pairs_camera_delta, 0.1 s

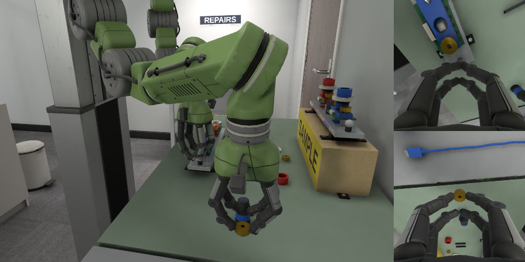R 79 141 444, 5 90 43, -96 -7 27, 19, tips 18 -16 147, 18 19 146, -18 11 144, -18 -9 143. L -4 60 732, 3 95 32, 78 18 -60, 0, tips 18 8 146, 18 -3 144, -18 -6 147, -18 6 146. Base. Camera 366, -2 -95 -33

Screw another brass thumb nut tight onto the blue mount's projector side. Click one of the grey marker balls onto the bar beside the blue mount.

R: position x=+1 y=+0 z=+0 rotation rx=+0.0 ry=+0.0 rz=+0.1 grip=-15 thumb thumb_x=+0 thumb_y=+4 thumb_z=-1 index index_x=+0 index_y=-7 index_z=-2 middle middle_x=+0 middle_y=+2 middle_z=+2 ring ring_x=+0 ring_y=-2 ring_z=+2 | L: position x=+0 y=+10 z=+7 rotation rx=+0.2 ry=-0.1 rz=+0.6 thumb thumb_x=+0 thumb_y=-7 thumb_z=-2 index index_x=+0 index_y=+6 index_z=-1 middle middle_x=+0 middle_y=+10 middle_z=-4 ring ring_x=+0 ring_y=-9 ring_z=-4
